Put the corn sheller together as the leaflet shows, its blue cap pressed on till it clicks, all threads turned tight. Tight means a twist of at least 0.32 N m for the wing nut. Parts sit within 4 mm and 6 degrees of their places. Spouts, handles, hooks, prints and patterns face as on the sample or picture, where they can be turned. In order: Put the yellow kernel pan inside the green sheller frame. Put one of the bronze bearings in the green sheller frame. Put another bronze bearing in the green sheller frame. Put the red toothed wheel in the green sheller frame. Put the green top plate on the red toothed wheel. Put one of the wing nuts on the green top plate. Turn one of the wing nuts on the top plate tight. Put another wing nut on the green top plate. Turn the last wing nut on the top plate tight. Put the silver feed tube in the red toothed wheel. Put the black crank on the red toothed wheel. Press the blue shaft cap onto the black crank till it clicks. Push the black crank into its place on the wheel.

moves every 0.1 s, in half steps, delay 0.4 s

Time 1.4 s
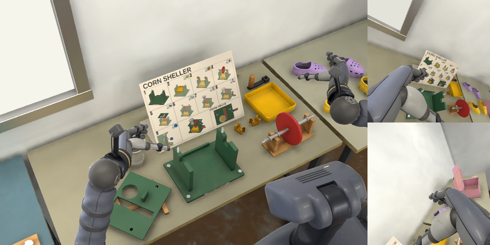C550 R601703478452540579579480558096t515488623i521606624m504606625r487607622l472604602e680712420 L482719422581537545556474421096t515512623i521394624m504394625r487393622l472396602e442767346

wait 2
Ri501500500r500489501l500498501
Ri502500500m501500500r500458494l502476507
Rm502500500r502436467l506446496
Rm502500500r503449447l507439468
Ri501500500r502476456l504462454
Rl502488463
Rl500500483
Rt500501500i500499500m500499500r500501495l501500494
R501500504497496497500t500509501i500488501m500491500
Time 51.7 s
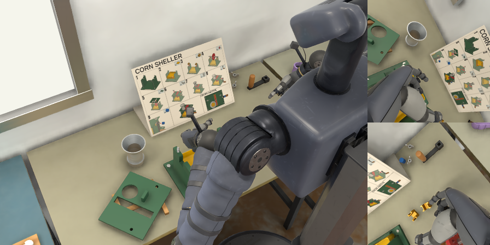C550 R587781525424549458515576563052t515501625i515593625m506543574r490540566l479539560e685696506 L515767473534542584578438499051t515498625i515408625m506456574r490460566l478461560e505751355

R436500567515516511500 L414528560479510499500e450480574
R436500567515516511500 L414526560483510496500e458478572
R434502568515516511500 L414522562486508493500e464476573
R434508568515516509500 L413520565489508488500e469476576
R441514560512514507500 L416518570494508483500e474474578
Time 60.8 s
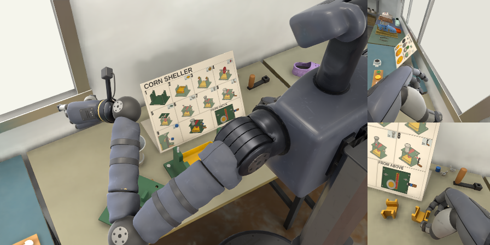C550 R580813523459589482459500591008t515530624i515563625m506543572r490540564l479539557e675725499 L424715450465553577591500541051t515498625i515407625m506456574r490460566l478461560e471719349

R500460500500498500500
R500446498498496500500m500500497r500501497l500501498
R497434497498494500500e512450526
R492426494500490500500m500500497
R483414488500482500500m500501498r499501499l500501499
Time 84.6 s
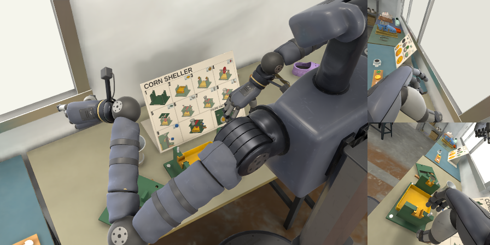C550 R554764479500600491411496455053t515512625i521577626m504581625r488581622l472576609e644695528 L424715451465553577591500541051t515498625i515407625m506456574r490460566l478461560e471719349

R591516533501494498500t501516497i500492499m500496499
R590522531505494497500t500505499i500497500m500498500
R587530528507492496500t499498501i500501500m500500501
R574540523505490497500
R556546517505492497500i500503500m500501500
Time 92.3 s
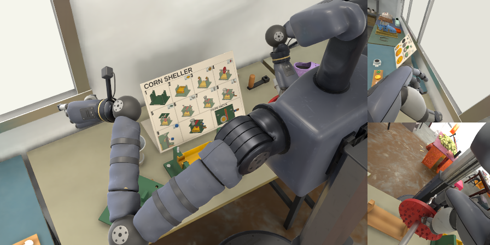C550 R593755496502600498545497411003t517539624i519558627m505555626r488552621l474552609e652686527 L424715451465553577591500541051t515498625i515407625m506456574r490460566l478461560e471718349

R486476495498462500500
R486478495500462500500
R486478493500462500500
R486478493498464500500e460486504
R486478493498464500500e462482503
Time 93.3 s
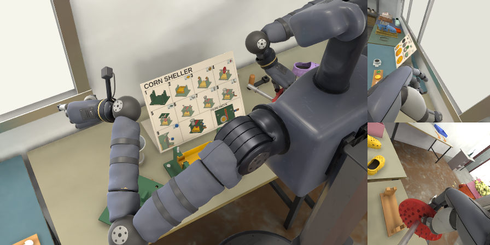C550 R586749494502600496593496463003t518539624i519558627m505555626r488552621l474552609e630683531 L424715451465553577591500541051t515498625i515407625m506456574r490460566l478461560e471719349

R484478494500464500500e461472493
R482478494498462499500e461470491
R478480493498464499500e453458487
R471478491500470500500e455466486
R451474485500482502500e451480483
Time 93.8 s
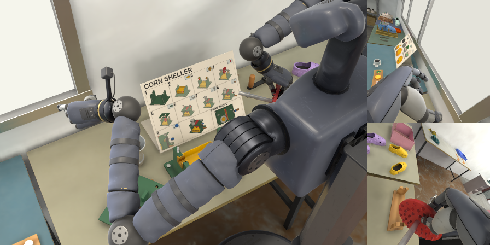C550 R581747493504600496600496498003t518539624i519558627m505555626r488552621l474552609e617675531 L424715451465553577591500541051t515498625i515407625m506456574r490460566l478461560e471719349

R436476483e444498481
R443478485e453500483
R463480491e468494485
R486484495e485492491
Re495494497
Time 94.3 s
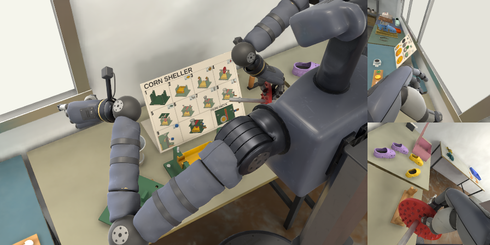C550 R572744491506600496597495524003t518539624i519558627m505555626r488552621l474552609e604669527 L424715451465553577591500541051t515498625i515407625m506456574r490460566l478461560e471719349

R504486499
hold
hold
hold
R499488496
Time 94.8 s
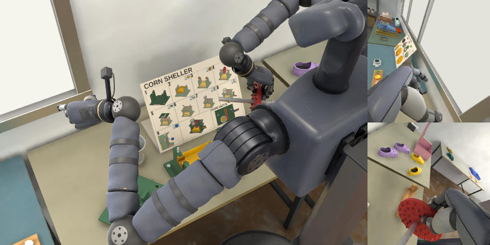C550 R565743489506600496597495524002t518539624i519558627m505555626r488552620l474552609e596669525 L424715451465553577591500541051t515498625i515407625m506456574r490460566l478461560e471719349

R501488496
R503486495500500500500
hold
hold
hold
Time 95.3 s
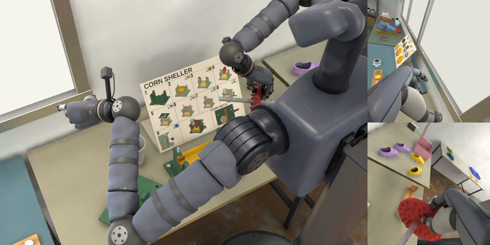C550 R565743489506600496597495523002t518539624i519558627m505555626r488552620l474552609e596669525 L424715451465553577591500541051t515498625i515407625m506456574r490460566l478461560e471719349

B500500503
B500500513
B500500528
Ri500473487r500497499 L501500494 B500500543
R496488493 L498500490 B500500554
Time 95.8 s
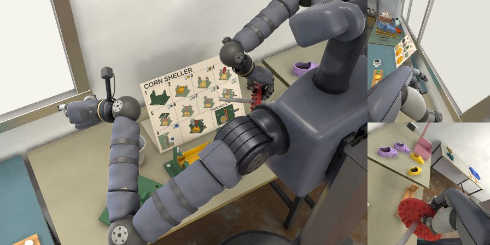C550 R565743489506600496597495524002t518539624i519558627m505555626r488552620l474552609e596669525 L424715451465553577591500541051t515498625i515407625m506456574r490460566l478461560e471719349

B500500563
R497486495 B500500569
L503498495 B500500572
B500500571
B500500568
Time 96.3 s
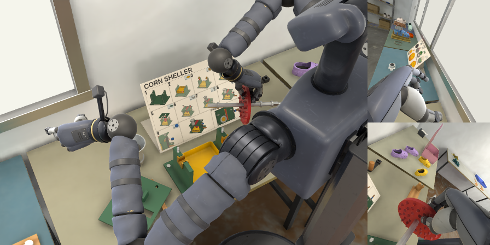C550 R552743485506600497593495537003t518539624i521558627m505555626r488552621l474552609e582669524 L419715426454553571584500554051t515498625i515407625m506456574r490460566l478461560e479719335

B500500561
B500500552
B500500541
R504488501 L502498501 B500500528
R505488503 L503498503 B500500513
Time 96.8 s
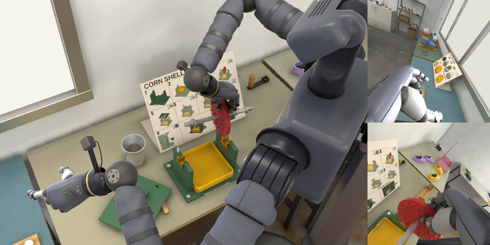C550 R532743471507600499579495561003t519539624i521558627m505555626r488551621l474552609e549669517 L419715379437553557567500574051t515498625i515407625m506456574r490460566l478461560e501719307

L503498505
hold
hold
hold
hold
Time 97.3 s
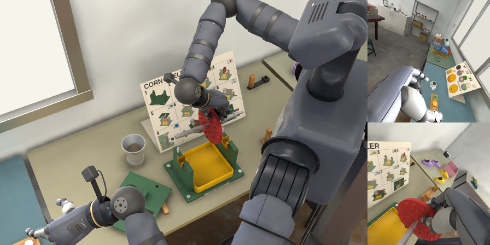C550 R524743464507600499572495569003t519539624i521558627m505555626r488551621l474552609e534669511 L422715360431553549558500581051t515498625i515407625m506456574r490460566l478461560e514719296

hold
hold
hold
R504496499
R503508497501498498500
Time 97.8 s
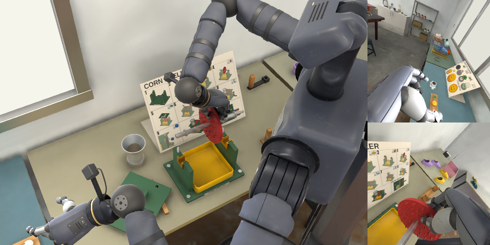C550 R525743464507600499572495569003t519539624i521558627m505555626r488551621l474552609e534669511 L422715361431553549558500581051t515498625i515407625m506456574r490460566l478461560e514719296

R505524495503496495500
R505536495505496495500
R505542497
R504542499e491530490 Le500500500
R504540499e494526491
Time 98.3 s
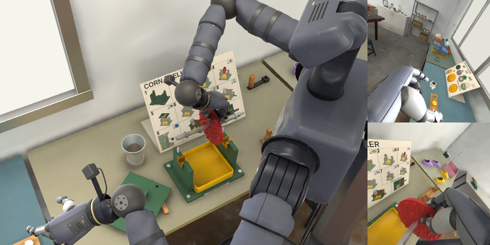C550 R525746464509600500571494570003t519539624i521558627m505555626r488551621l474552609e534671510 L422715361431553549558500581051t515498625i515407625m506456574r490460566l478461560e514719296

R503534497e496518493
R501524498e497510495
R500510498500500500500
R501498498
hold
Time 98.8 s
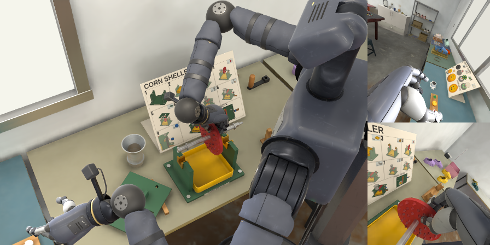C550 R526761464511599502570491570003t519539624i521558627m505555626r488551621l474552609e531680507 L422715361431553549558500581051t515498625i515407625m506456574r490460566l478461560e514719296

hold
R503492497505500503500
R505498495507498504500
R504504493507498504500
R504506493505500505500
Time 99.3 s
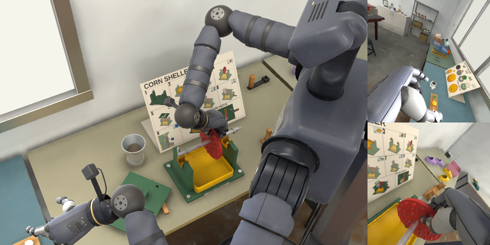C550 R526766464511599502570491570003t519539624i521558627m505555625r488551621l474552609e530684506 L422715361431553549558500581051t515498625i515407625m506456574r490460566l478461560e514719296

R503506497
R502502500
R502494500502500500500
R501490498
hold
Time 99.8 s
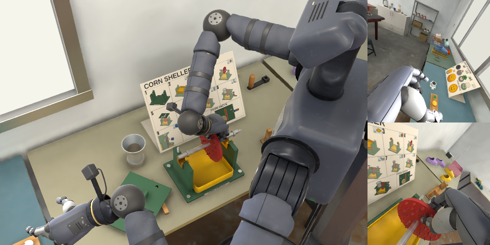C550 R526769463508599507570490571003t519539624i521558627m505555625r488551621l474552609e529686503 L422715361431553549558500581051t515498625i515407625m506456574r490460566l478461560e514719296

hold
R501492498
R500498498
R500504498
R501508498
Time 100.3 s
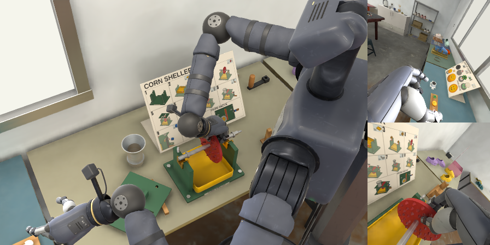C550 R526771463508599508570489570003t519539624i521558627m505555625r488551621l474552609e528687502 L422715361431553549558500581051t515498625i515407625m506456574r490460566l478461560e514719296

R501510498
R501508498
R501498498
hold
hold
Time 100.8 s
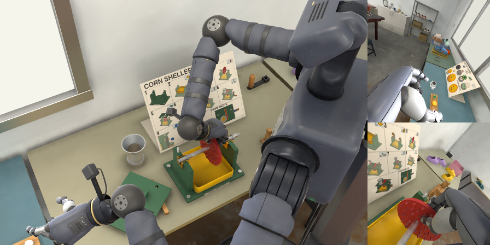C550 R526775463508599508570489570003t519539624i521558627m505555625r488551621l474552609e528690502 L422715361431553549558500581051t515498625i515407625m506456574r490460566l478461560e514719296

R502500500t501531484i499480491m500492495
Rt500511496i500493498m500497499r500499500
Rt500499500i499501500m500501500r500501500l500501500
R500500500t499498500i499502500m500502500r500503500l500502500
Rt499497500i499503500m500504500r500504500l500504500
Rt499497500i499504500m500504500r500505500l500505500
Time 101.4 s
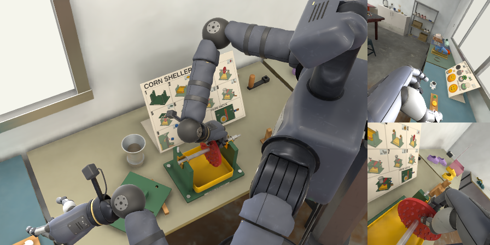C550 R526777463508599508570489570003t519539624i522558627m505554625r488551620l474552609e528691501 L422715361431553549558500581051t515498625i515407625m506456574r490460566l478461560e514719296

Rt498489500i499510499m500511500r500513501l499512501
Rt497487500i500511499m500513500l499516501
Rt497490500i500508499m499510500r500511501
Ri500503499m499505500r500508500l500509500
hold
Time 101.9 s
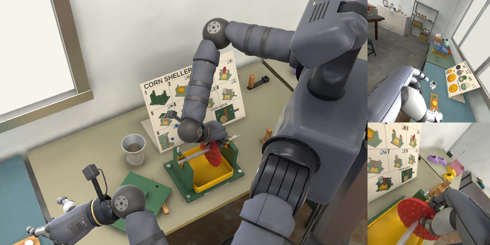C550 R526777463508599508570489570011t519535624i521562627m505558625r488555621l474556608e528691501 L423715360431553549558500581051t515498625i515407625m506456574r490460566l478461560e514719296

hold
hold
hold
hold
hold
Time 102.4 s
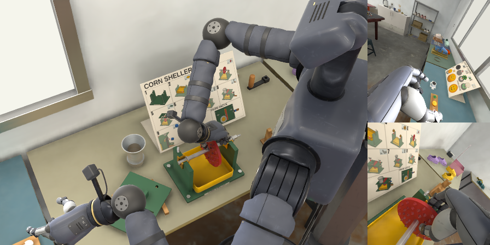C550 R526777463508599508570489570034t516523624i521572625m504571625r488571621l473573609e528692501 L423715360431553549558500581051t515498625i515407625m506456574r490460566l478461560e514719296

R500498502
hold
R500500502
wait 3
R500486500
R500470500
R500456500e500466508
R498446500500502502500t500502500i500498500m500498500r500498500l499498500e500458508
R491442498502510510500t500507499
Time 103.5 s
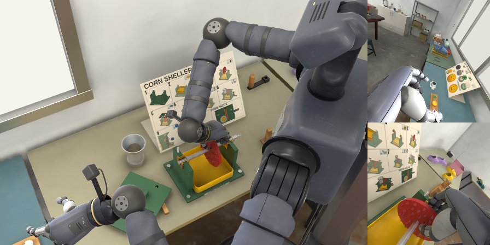C550 R526777463508599508570489570034t515522625i521572625m504571625r488572621l473574609e528691502 L423715360431553549558500581051t515498625i515407625m506456574r490460566l478461560e514719296

R482442494504516517500t500502500i500498500l500498500
R475444492506520523500
R471448491509524527500
R469454491507526527500
R469458489507524527500
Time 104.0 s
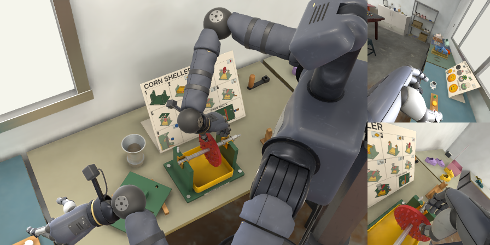C550 R525763463503600509574492567029t516526624i521570625m504569625r488570621l472572609e529681504 L423715360431553549558500581051t515498625i515407625m506456574r490460566l478461560e514719296

R469462489507526527500
R468466487504526526500e498470492
R468470487502526526500e497472488
R468472487502528526500
R468474487502528524500
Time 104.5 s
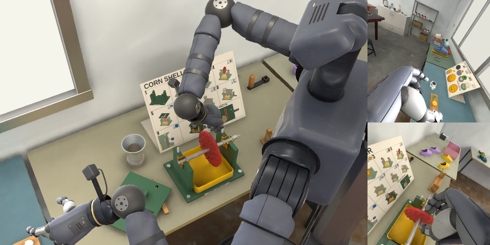C550 R516751461483597516586507550029t515525624i521569625m504569625r488570621l473572609e529673504 L423715360431553549558500581051t515498625i515407625m506456574r490460566l478461560e514719296

R468476487502528524500
R468478487502530524500
R470480485502530524500
R470482485500530525500
R470484487499530523500
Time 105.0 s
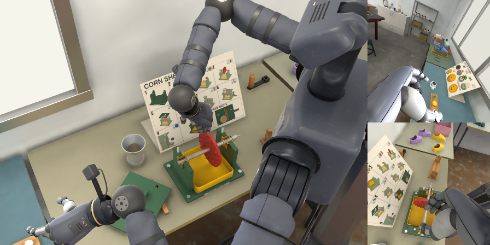C550 R507742458465590526592528527029t515525624i521569625m504569625r488570621l473572609e529666502 L423715360431553549558500581051t515498625i515407625m506456574r490460566l478461560e514719296

R468486487499530523500e497486486
R470486487497530521500e497486486
R470488485497530521500
R470488485497530521500
R472490486495530522500
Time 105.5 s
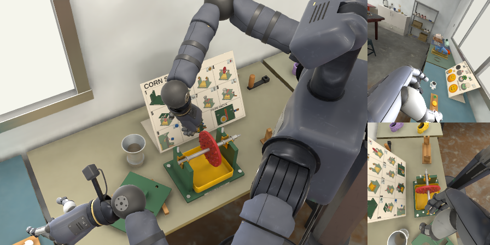C550 R498737454455581539588548501029t515525624i521569625m504569625r488570621l473572609e528663499 L423715360431553549558500581051t515498625i515407625m506456574r490460566l478461560e514719296

R472490486495532522500
R472492486495532520500
R472494486494532518500
R472494486494532518500
R474494486494530518500e497492486
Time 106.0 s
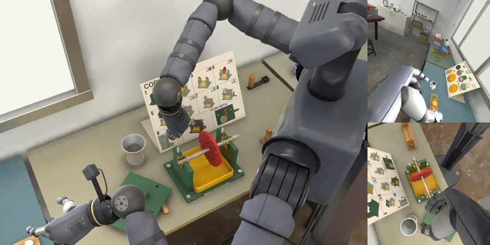C550 R489733451453572551572564475029t515525624i521569625m504569625r488570621l473572609e527661495 L423715360431553549558500581051t515498625i515407625m506456574r490460566l478461560e514719296

R476496485492530518500
R474496488492532518500
R474498488492532518500
R476498487490532517500
R476500485490532517500
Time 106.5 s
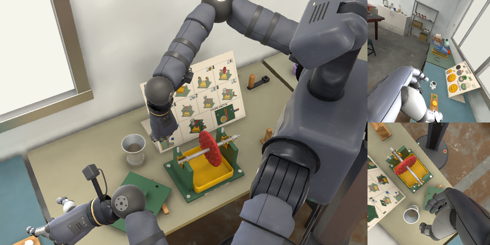C550 R481731447458567561549573453029t515525624i521569625m504569625r488570621l473572609e525660492 L423715360431553549558500581051t515498625i515407625m506456574r490460566l478461560e514719296

R479500489492530516500
R488500493494518510500
hold
hold
R500500502500500500500
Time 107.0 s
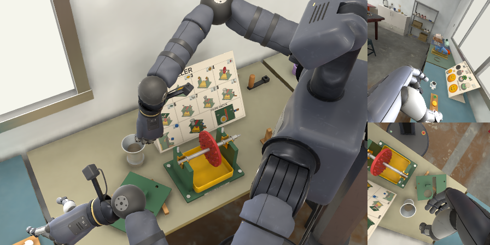C550 R475731444467566567518574436029t515525624i521569625m504569625r488570621l473572609e524661489 L423715360431553549558500581051t515498625i515407625m506456574r490460566l478461560e514719296

R498500500499502502500
R491502496496514507500
R483502490491526513500
R481502488489532515500e494524499
R481504488487532515500e494524501
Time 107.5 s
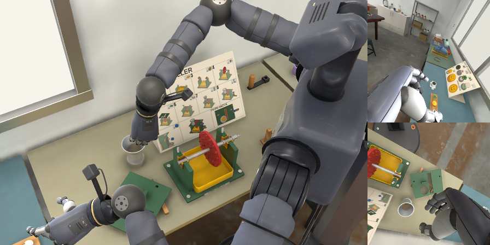C550 R473731443470567568509573432029t515525624i521569625m504569625r488570621l473572609e524661489 L423715360431553549558500581051t515498625i515407625m506456574r490460566l478461560e514719296

R481506490487532514500e496520501
R481504490487532514500e497528503
R483506488485532514500e497528503
R483508490485532514500e499516502
R484508492485532514500e498512500
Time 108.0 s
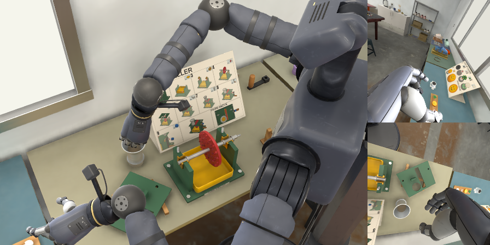C550 R469732440479570568482566427029t515525624i521569625m504569625r488570621l473572609e523665489 L423715360431553549558500581051t515498625i515407625m506456574r490460566l478461560e514719296

R485510491485532514500
R488512493485532514500
R488514493485532514500
R490514492485530514500
R490516492482530513500
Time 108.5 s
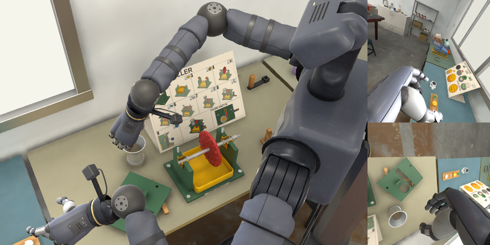C550 R464734437491578562452551429029t515525624i521569625m504569625r488570621l473572609e522670489 L423715360431553549558500581051t515498625i515407625m506456574r490460566l478461560e514719296

R490518492482530513500
R492520494482532513500
R494522493481532513500
R496524493481530513500
R499526494481530513500
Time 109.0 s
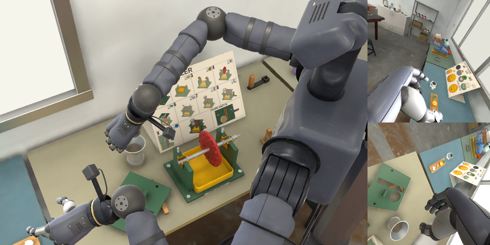C550 R461738434498586551427533441029t515525624i521569625m504569625r488570621l473572609e522675490 L423715360431553549558500581051t515498625i515407625m506456574r490460566l478461560e514719296

R499528496480530511500e504522509
R499530496480528511500
R499534496481528513500
R503538495478530512500
R505540495478530512500
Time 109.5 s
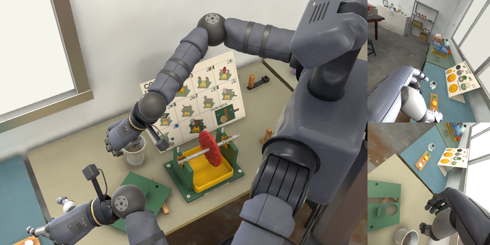C550 R460745432500594535409514461029t515525624i521569625m504569625r488570621l473572609e523681493 L423715360431553549558500581051t515498625i515407625m506456574r490460566l478461560e514719296

R505544497478528512500
R508548498478528512500
R510554500478528512500
R512558499478528512500e520556505
R516564498476528512500e524560504
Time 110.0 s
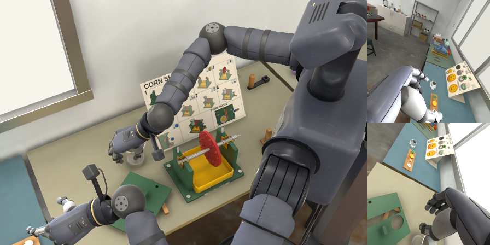C550 R460757430496599514401497489029t515525624i521569625m504569625r488570621l473572609e526694496 L423715360431553549558500581051t515498625i515407625m506456574r490460566l478461560e514719296

R518572500476528512500e530568503
R521582501476526512500e537576499
R521586503476526512500e542578496
R523588503478524510500e544574493
R521584503480520509500e543566490
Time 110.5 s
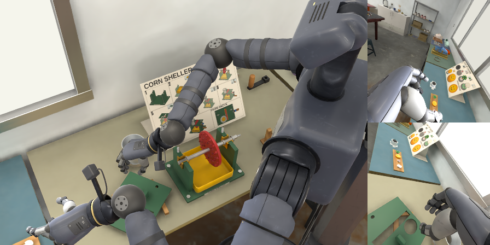C550 R463772428487599496402488515029t515525624i521569625m504569625r488570621l473572609e530707497 L423715360431553549558500581051t515498625i515407625m506456574r490460566l478461560e514719296

R517564502485514508500e533548490
R511540503491510504500
R504518501
hold
R500500500
